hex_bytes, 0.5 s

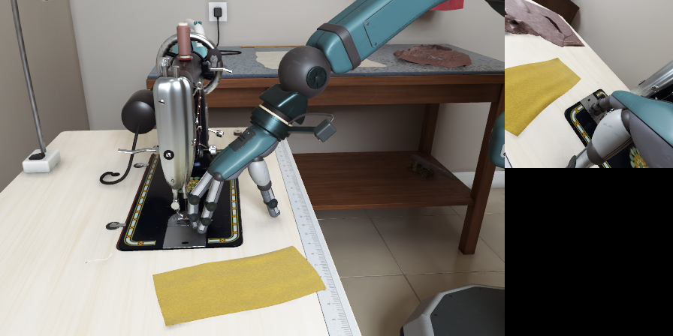R -22 341 580, 2 100 -4, -94 1 -34, 96, tips 15 -12 123, 21 106 124, 4 109 125. Camera 359, 0 41 91, 100 0 0

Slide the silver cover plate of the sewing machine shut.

8C27C26F37FA7BA7715C68049218127FE6DD8118056F67F8
